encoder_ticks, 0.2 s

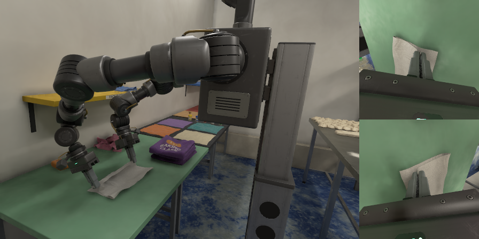R joints 78 -11 -130 44 -61 45 60, 488 -11 32, -46 13 -88, -89 -5 46, 3. L joints 82 16 -128 62 -64 36 44, 490 233 31, -47 -12 -88, 89 -7 -46, 3. Torso joints 776. Base. Camera -41 779 467, 35 -91 -23, -93 -37 6
2940,1919,571,2550,1355,2561,2734,3,2976,2233,596,2754,1321,2458,2551,3,776,0,0,2048

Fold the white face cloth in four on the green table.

2941,1919,571,2551,1355,2562,2733,22,2976,2233,597,2755,1321,2457,2552,22,776,0,0,2048
